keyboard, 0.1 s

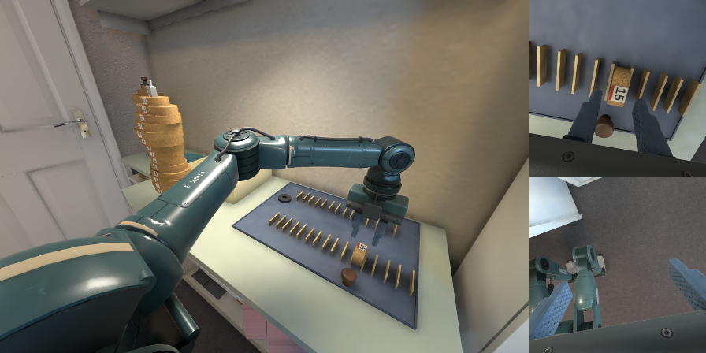R 448 207 -130, 0 100 0, 74 0 -67, 110. L 245 336 362, -1 100 0, 80 1 -60, 36. Base. Head 42 26. Camera 429, 0 44 90, 100 0 0

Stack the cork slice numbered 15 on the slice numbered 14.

L> d1 f11
